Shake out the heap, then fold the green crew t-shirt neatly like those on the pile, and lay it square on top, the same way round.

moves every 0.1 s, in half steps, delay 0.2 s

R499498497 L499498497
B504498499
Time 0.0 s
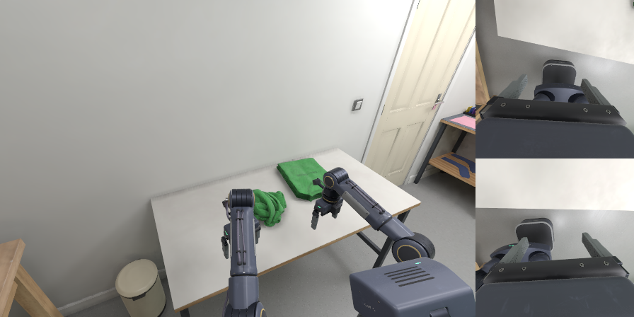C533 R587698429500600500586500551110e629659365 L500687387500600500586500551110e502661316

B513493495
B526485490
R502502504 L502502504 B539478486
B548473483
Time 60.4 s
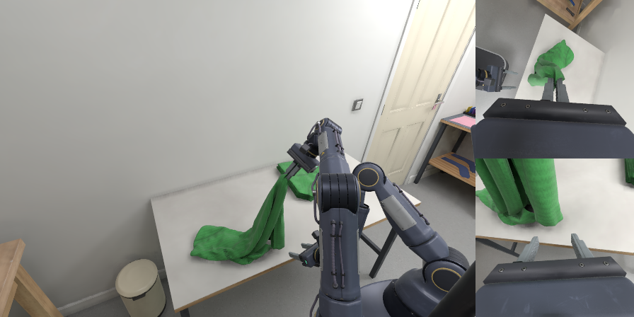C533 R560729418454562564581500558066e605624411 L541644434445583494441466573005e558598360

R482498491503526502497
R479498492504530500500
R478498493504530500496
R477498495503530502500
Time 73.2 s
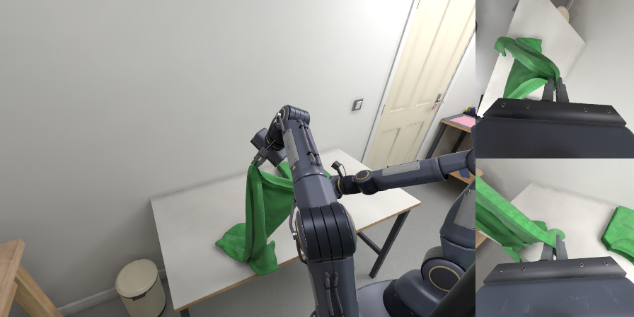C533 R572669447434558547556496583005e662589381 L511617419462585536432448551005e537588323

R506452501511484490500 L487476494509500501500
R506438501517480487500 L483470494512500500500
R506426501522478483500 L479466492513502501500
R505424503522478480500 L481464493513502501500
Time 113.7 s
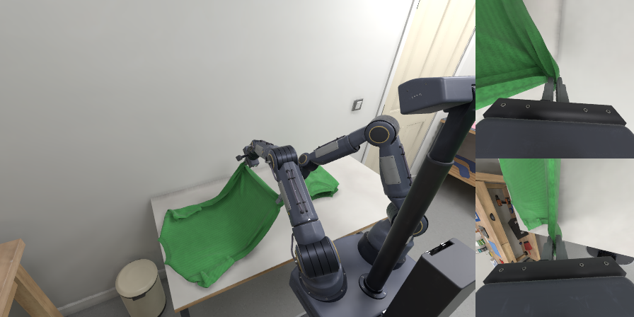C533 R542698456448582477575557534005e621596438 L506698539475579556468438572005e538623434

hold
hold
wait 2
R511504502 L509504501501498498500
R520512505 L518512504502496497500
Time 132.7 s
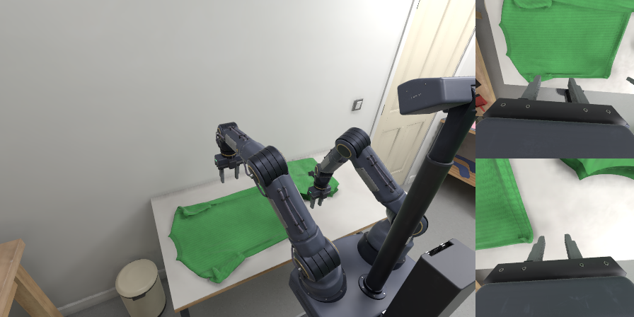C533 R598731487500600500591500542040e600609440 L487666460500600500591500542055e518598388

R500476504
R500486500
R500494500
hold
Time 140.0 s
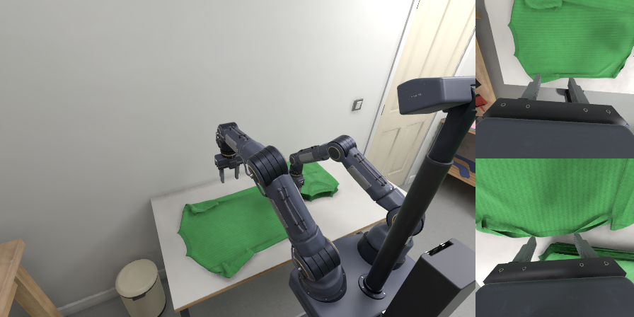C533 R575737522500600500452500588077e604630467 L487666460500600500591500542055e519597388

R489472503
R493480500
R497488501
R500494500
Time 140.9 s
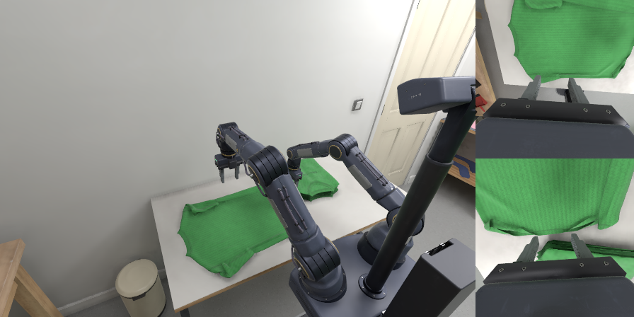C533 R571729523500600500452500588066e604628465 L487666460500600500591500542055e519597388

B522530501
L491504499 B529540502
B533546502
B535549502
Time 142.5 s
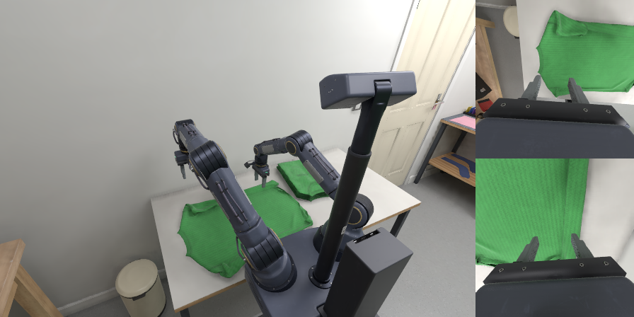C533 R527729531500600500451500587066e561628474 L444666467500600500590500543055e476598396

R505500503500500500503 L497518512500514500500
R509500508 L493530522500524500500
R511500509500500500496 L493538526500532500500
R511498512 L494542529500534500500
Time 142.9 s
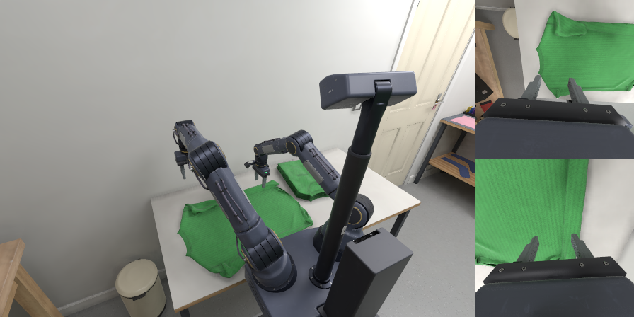C533 R528729532500600500451500587066e561628474 L444668469500600500592500539055e476598397

R510500511500500500495 L494544529502534501500
R511500512500500500505 L494546529502534501500
R513502510500500500490 L493548526500534500500
R514502511 L496548526500534500500
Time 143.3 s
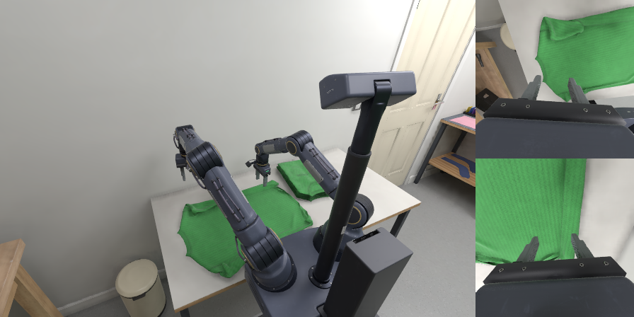C533 R530729534500600500451500587069e562629475 L442677475500600500599500516055e472603404

R511502512502498501489 L496550526502534501500
R511502512 L497550524502534501500
R513502513 L497552524500534500500
R515502514 L498552522500534500500
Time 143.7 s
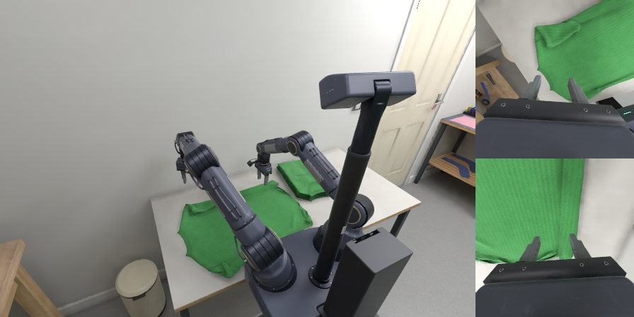C533 R532730537500600500451500587058e563630477 L440687481500600500600500491055e469609410

R513504513500500500497 L497554520500534500500
R513504513 L497554520502534501500
R515506514 L499556521502536501500
R515508514 L500556519502534501500
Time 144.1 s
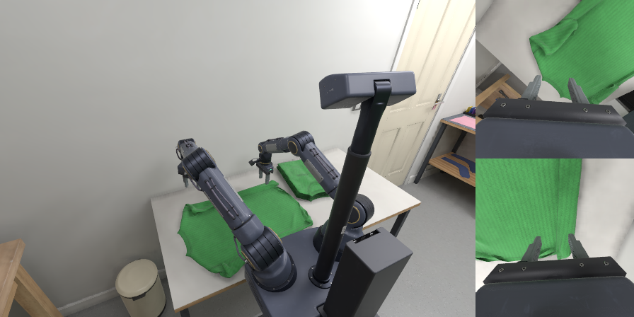C533 R534731540500600500450500587055e565632479 L439699485500600500594500467055e465615415

R513510513 L501558517500534500500
R515512514 L501562517500534500500
R517516515500500500496 L501562517500534500500
R517518515 L502562515502534501500
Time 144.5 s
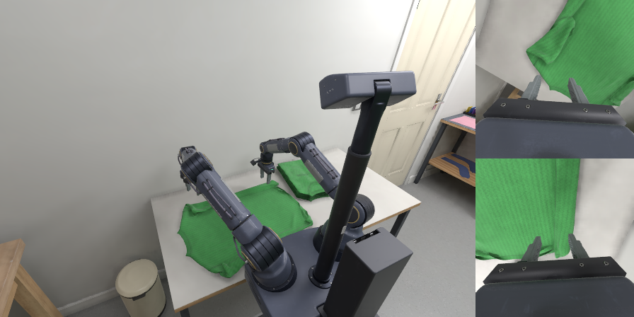C533 R537732543500600500450500587055e566634481 L439711490500600500583500444055e462623420

R516520517500500500495 L502564515502534501500
R516522517500500500505 L503566514500532500500
R516524517 L503568514500532500500
R514520511 L504552509502526501500
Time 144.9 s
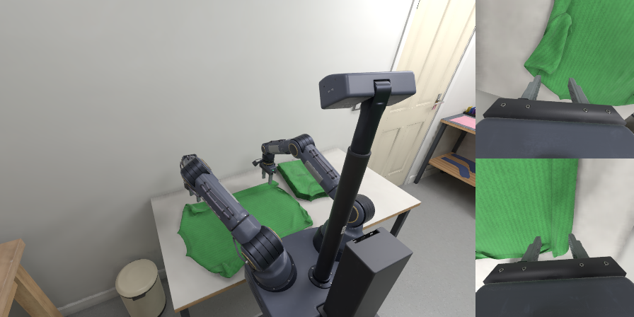C533 R540736547500600500450500587054e568638484 L439724494500600500567500426055e460632425

R511512509 L503538507502520501500
R505506503 L503518502500512500500
L503506499500504500500
R501498498
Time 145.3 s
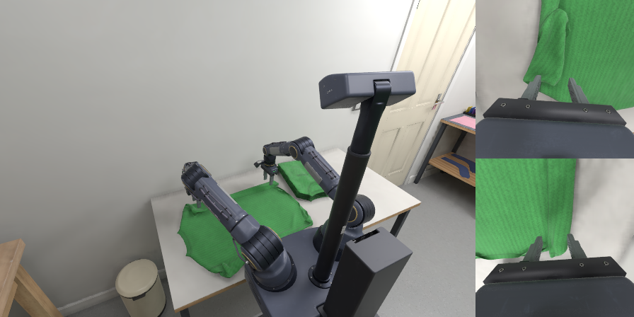C533 R542741550500600500450500587050e569643487 L439736496500600500551500414055e459640429

hold
L501498498
hold
R502500497 L502502497
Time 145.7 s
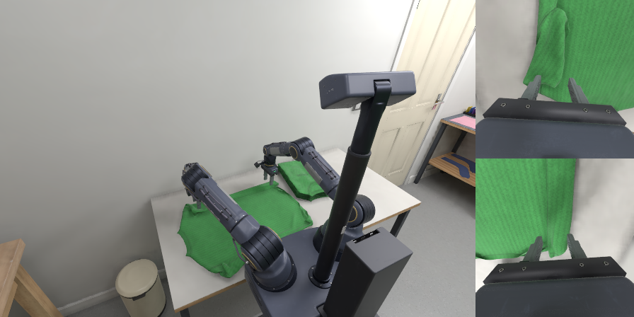C533 R542741550500600500450500587050e569643487 L439737496500600500549500413055e459641430

R505502496500502500500 L501508494500502500500
R507506493500504500503 L501516491500504500503
R510512492502506501500 L502524489500504500500
R508516491500506500500 L504530490500506500500
R506520494500506500494 L503534492500506500500
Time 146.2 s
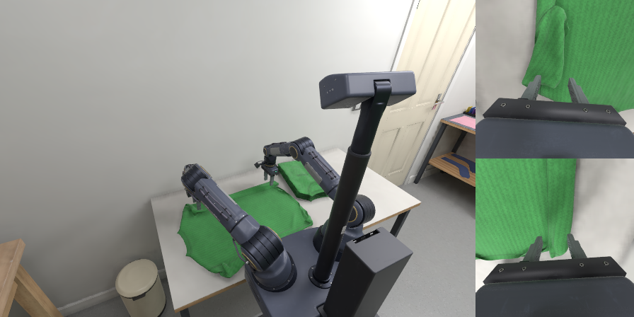C533 R543742550500600500452500587050e569643487 L439739495500600500548500412055e458642429

R505526496 L503534495500504500503
R504530498 L502532497502502501495
R502526497499500502504 L502528497
R502522497 L502520497
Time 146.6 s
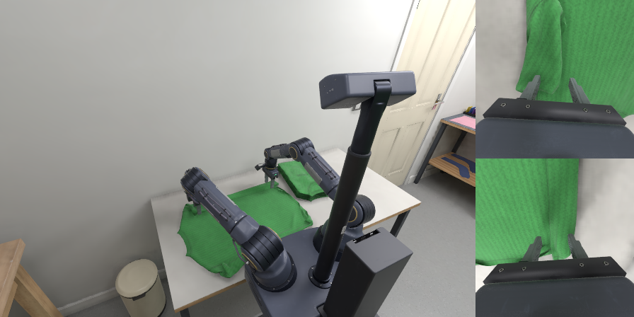C533 R544746548500600500455500589053e569644487 L439746494501600500545499411058e457646430

R503514499 L500510500500500500505
L501504498
hold
hold
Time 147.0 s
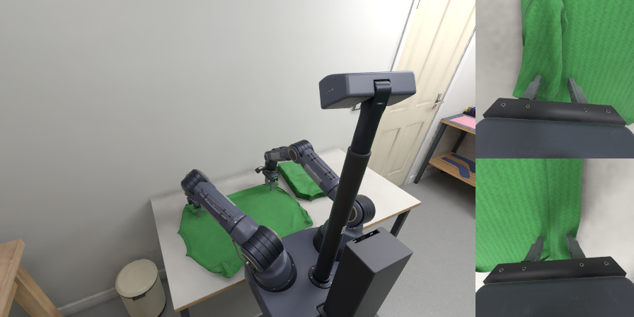C533 R544751548500600500455500589047e569648488 L439751494500600500545500411053e457648431

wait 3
R501498498500500500494 L503498499500500500492
hold
hold
R501500498500500500504 L501498498
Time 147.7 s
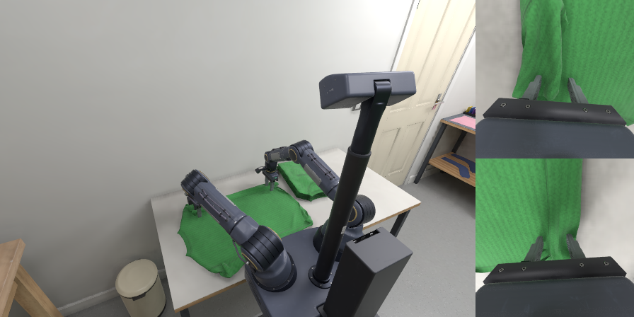C533 R544751549500600500455500589047e569648488 L439751494500600500545500411053e457649431

hold
R502498497
R501498498502500501493 L501498498500500500493
R500498500 L500498500
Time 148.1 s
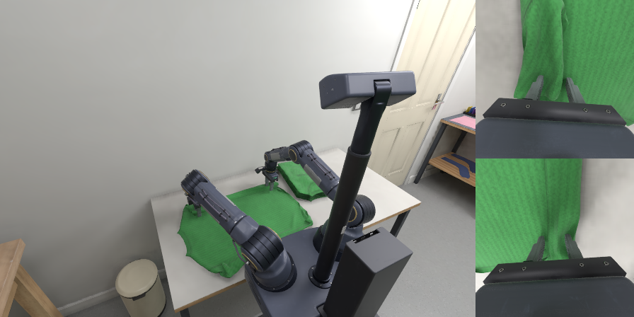C533 R544751549500600500455500589041e569648489 L439751494500600500545500411045e457649431

R501498503500500500493 L501498503500500500492
R501498503 L500498504
R501500503500500500493 L500498504500500500493
R499498502 L498498503
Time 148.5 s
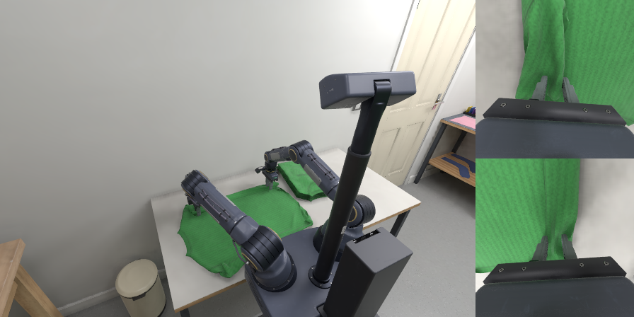C533 R544751549500600500455500589027e569648489 L439751495501600500545500411030e457649431

R499498502500500500494 L501498503502500501492
R500498504 L501496503
R501498503500500500495 L499496502500500500494
R501498503 L498498503
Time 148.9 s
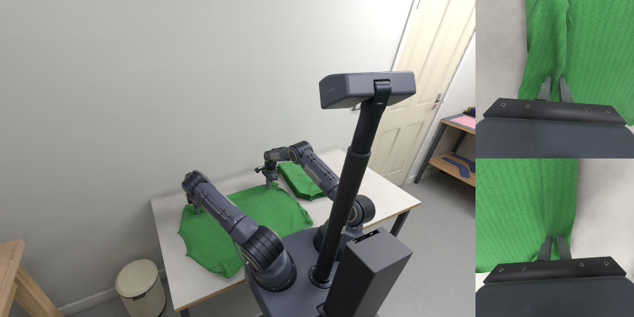C533 R543751550500600500455500589014e569649489 L439751496500600500545500411015e457650432

R499498502500500500495 L498500503500500500495
R501500503 L501500503500500500495
R501500503 L501498503
R501498503 L501498503
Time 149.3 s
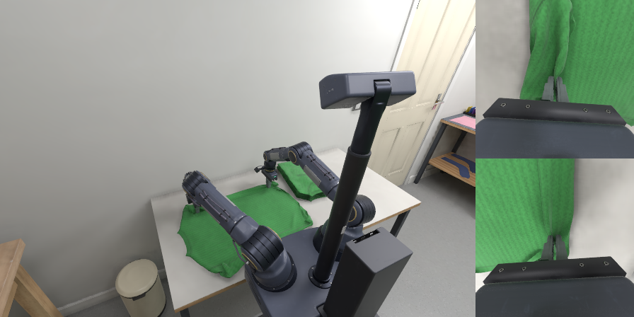C533 R543751551500600500455500589005e569650489 L438751497501600500545500411005e458651432

R499498502 L499498502
L500498500500500500490
hold
hold
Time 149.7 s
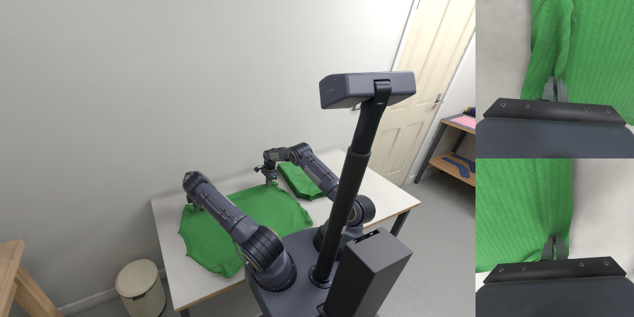C533 R543751552500600500455500589005e569651489 L438751497501600500545500411004e458652433

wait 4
R502492497 L504492498
R504486493 L506482494
R505480492 L507472493
R505476492e495482490 L510466492
R505474492 L511462490
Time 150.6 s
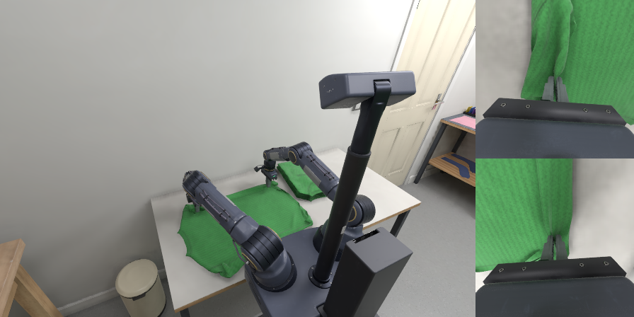C533 R543750551500600500455500589005e569650489 L438750497501600500545500411004e458650432

R505474489 L511462490
R508472491 L511460490
R506474490 L512462491
R504478493 L510470492
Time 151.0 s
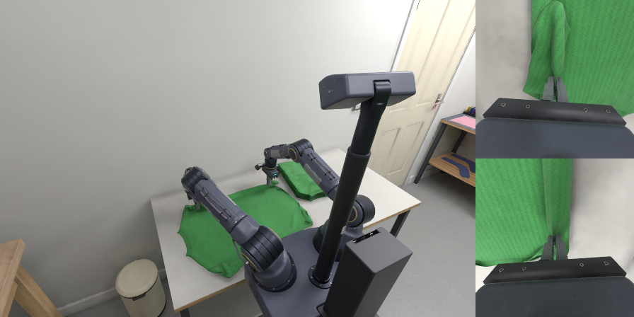C533 R544745550500600500455500589005e568645487 L440743495501600500545500411004e458644430

R504484493 L506478494
L502486497
hold
hold
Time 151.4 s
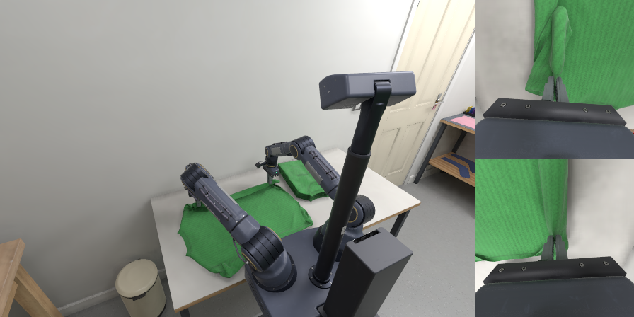C533 R545741548500600500455500589005e569641486 L441737494501600500545500411004e459639428

hold
hold
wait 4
L503498499
R500494504503500502500 L504490500
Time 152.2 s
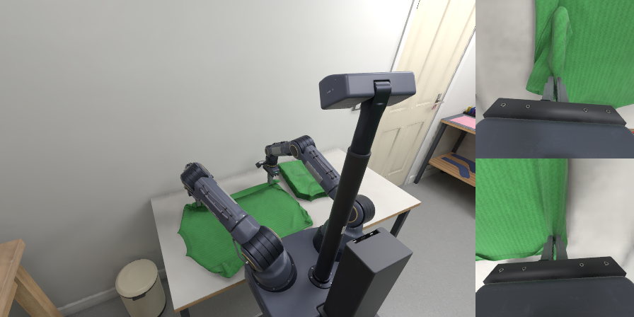C533 R545741548500600500455500589005e569640486 L441736494501600500545500411004e459638428

R497488512506500501500 L503480502
R493484519510500504500 L504468505
R491484525511500505500 L505460508
R487486532513500506500 L505454510
R487488536515500507500 L507454511
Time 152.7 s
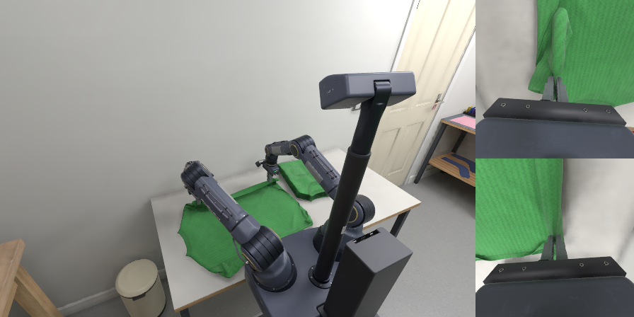C533 R544739551499600503455496589005e569640486 L442733495501600500545500411004e459637428

R486496538518500509500 L505460510
R486502538520500510500 L505466508
R485510535520500510500 L505470508
R484514533518500509500 L506474506
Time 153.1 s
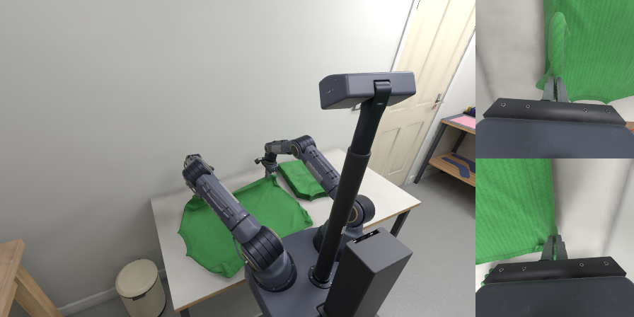C533 R541737558494599514455485588005e570640486 L443724497501600500545500411004e461633428

R489514526515500507500 L505482503
R493512519511500505500 L503488502
R497508508
hold
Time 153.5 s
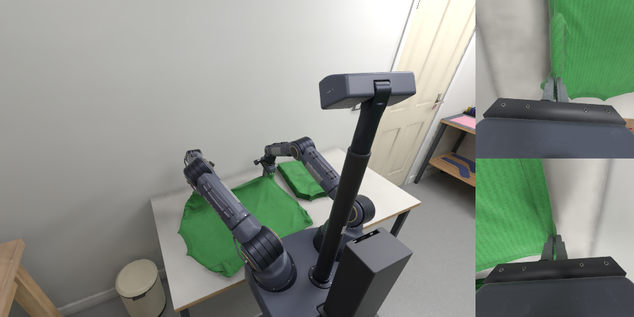C533 R537740565488596525457472586005e570643487 L443719499501600500545500411004e462632428

hold
hold
hold
hold
hold
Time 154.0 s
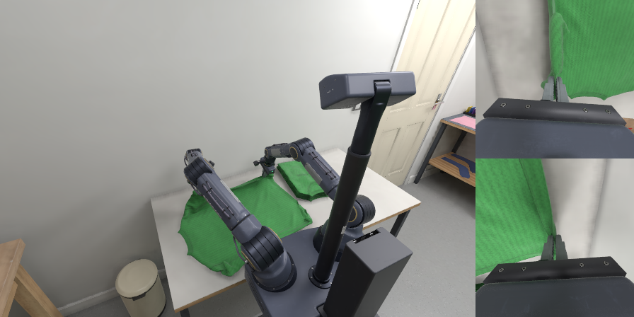C533 R537741566487595528457469585005e570644488 L443719499501600500545500411004e462632428

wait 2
R504492493 L506494494503500502500
R508486484 L512492489505500503500
R513476475 L519488481507500504500e495476478
R515472469 L525488478508500503500
R517470466500498500500 L526490476511500505500
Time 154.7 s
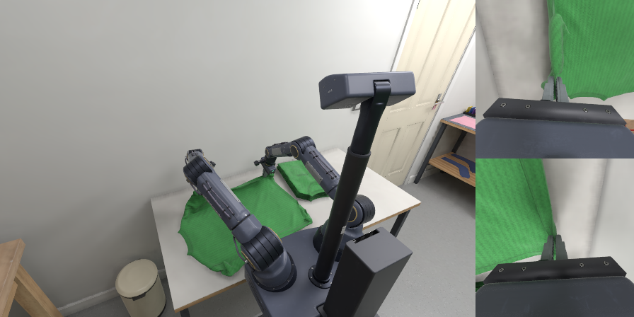C533 R538740565487595528457469585004e570642487 L445718498499600502545502411004e463629426

R519474465501498498500 L529492473511500505500
R519480465 L529494469511500505500
R519488465502498501500 L527496468511500505500
R518496467502498501500 L527504468511498505500
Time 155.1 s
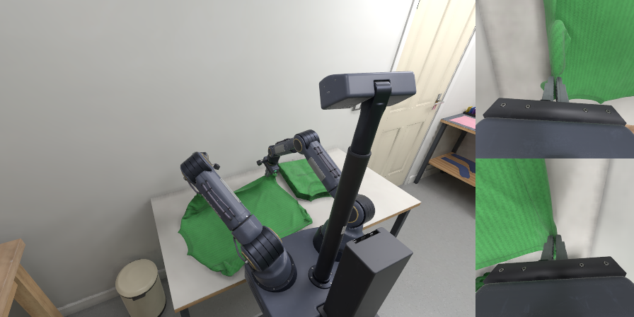C533 R541734558487595528456469584004e572632483 L450716493496599510545510411004e462622419

R516500470503498502500 L526510466511498505500
R514502473 L526514466510498504500
R516502475504500500500 L523518467510498504500
R514504478504500500500 L522522469508498503500
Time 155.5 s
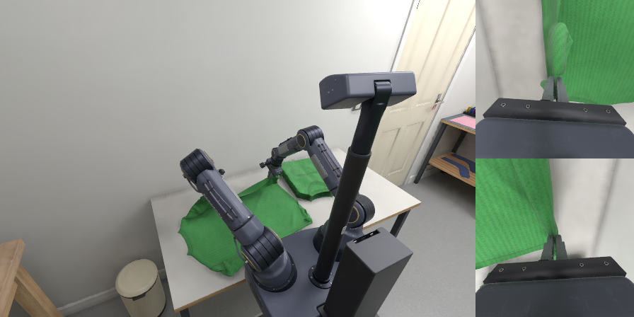C533 R545734552486594530455467583004e574625480 L455718486493598517545519413004e464615413

R514504478 L521526470508498503500
R513504480503498502500 L520526472507500504500
R513506480 L518528471508498505500
R513506480503500502500 L518526471510498504500
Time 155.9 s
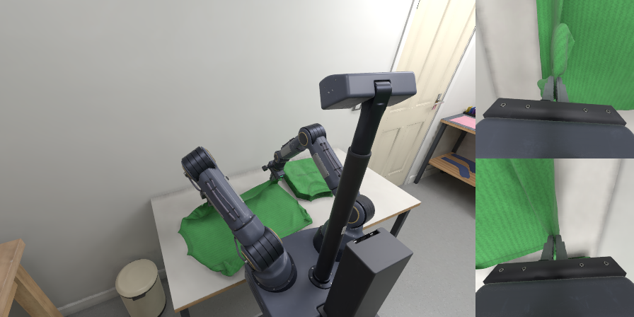C533 R547735547486594532455465582004e575622479 L460723480490597523546525415004e466611410

R514508478504500500500 L518528471510498504500
R514510478506498501500 L517530473508498505500
R513512480506498501500 L517532473508500505500
R512512481505500503500 L518530476510500504500
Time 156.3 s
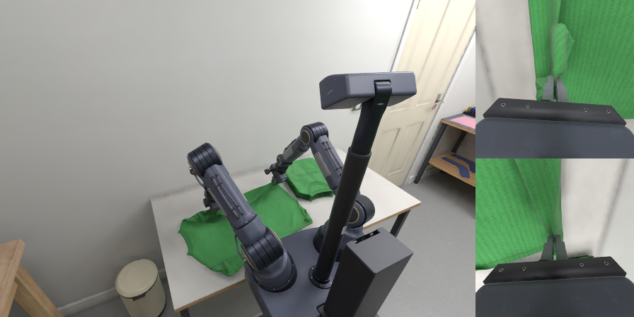C533 R550737543484593535455462581004e577620478 L463729474487595529546531417004e471609412

R509514482505500503500 L518530476508500503500
R511514483505500503500 L515526476508498503500
R512518481506498501500 L509528478508498505500
R512520481506498501500 L508530479510498506500
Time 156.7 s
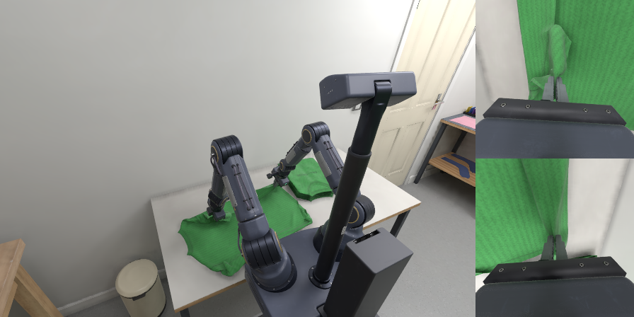C533 R551740539482591538455458579004e578620478 L467736470486593534545537419004e488607425

R509522482506498501500 L507534481510498506500
R508518484 L506530483511500505500
R506514487503500502500 L505524484508500503500
R504508490 L502514489
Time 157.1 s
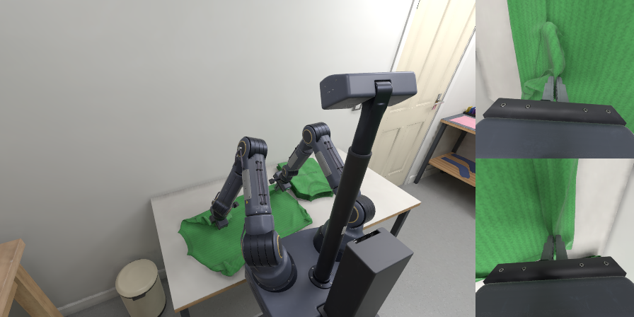C533 R554744536481589541455455577004e579621480 L469743466482590540545544422004e510617441

L501506494502500501500
hold
hold
hold
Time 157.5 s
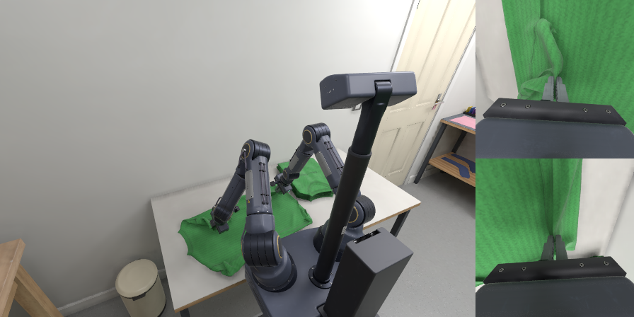C533 R554746534480588542455453576004e580622481 L469746464481588543544547423004e514623446

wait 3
L503494499
L506488501497502501500
R501500498 L512482500493506500500
R502500497 L514478500491508499500
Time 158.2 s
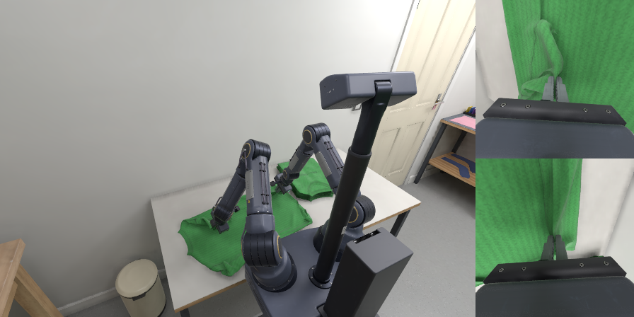C533 R554746535480588542455453576004e580622481 L469745464481588543544546423004e514623446

R503500495 L518478497490510501500
R503500495 L521480497487512502500
R503502495 L523488493487514502500
R504502493 L522496490487516502500
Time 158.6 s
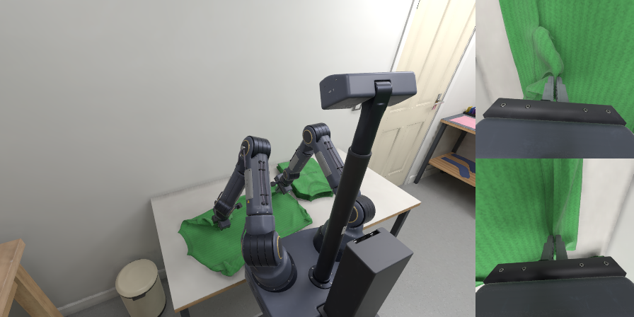C533 R555746534480588542455453576004e580622481 L473741464483591537539541418004e513616441

R504502493 L523504486487518502500
R504502493 L521508485490518501500
R504502493 L518510486493514500500
R504502493 L512510489494508501500
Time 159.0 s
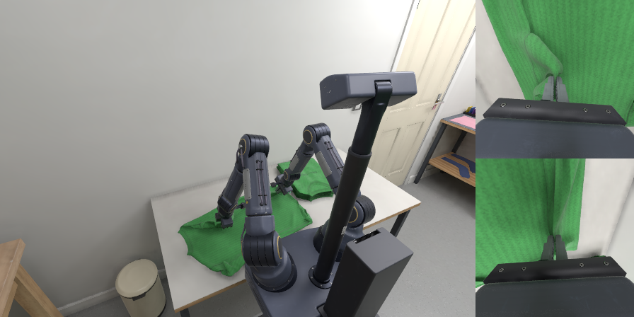C533 R555747533480588542455453576004e580622481 L477740463486594531528533410004e511612437

L507506493
hold
L501498498500502500500
hold
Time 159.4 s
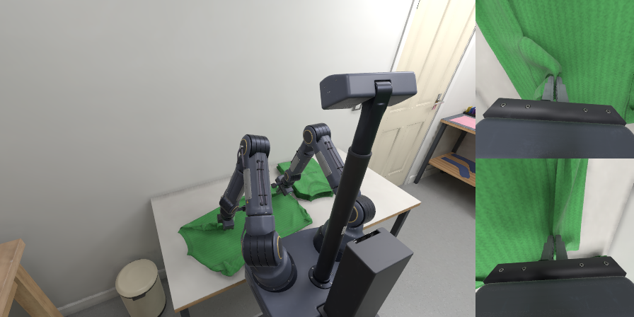C533 R556747532480588542455453576004e581622482 L479742461487595528524531408004e512612438

hold
hold
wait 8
R500494500 L497492501498498499500
R499490502 L492484505
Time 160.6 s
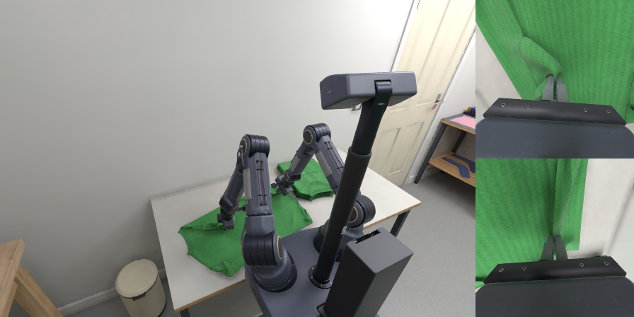C533 R556747533480588542455453576004e581622482 L479742461487595528523530408004e512612437

R496486502498500499500 L488474509499496497500
R496484502 L488472511498496496500
R496482502497500498500 L482464517499496497500e342482409
R493480503 L476458520500496500500
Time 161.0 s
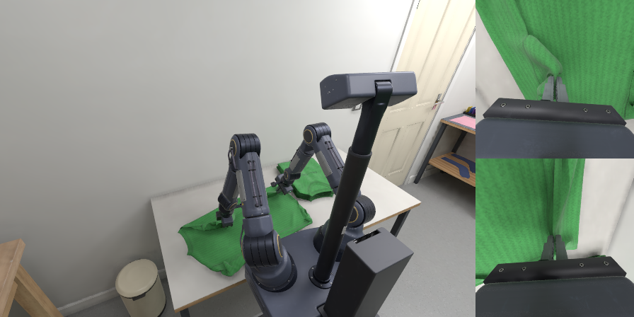C533 R555746533481589542455454577004e581622481 L478739462488596527525529408004e503608432

R494478506497500498500 L478458520497496498500
R497480508495500497500 L483460520496496495500
R496480510494500499500 L483458520494494494500
R495482508494500499500 L484460518494494494500
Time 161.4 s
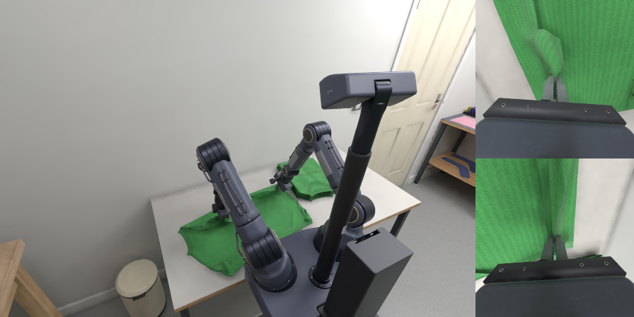C533 R554742534482590539455457578004e580619479 L473731467488596524529527408004e478606415

R495482508493500496500 L483462520493494496500
R495480508493500496500e485498490 L483462520493494496500
R495480511493500496500e488500493 L482464522493494496500
R494482513492500497500e490502496 L480466525493494496500
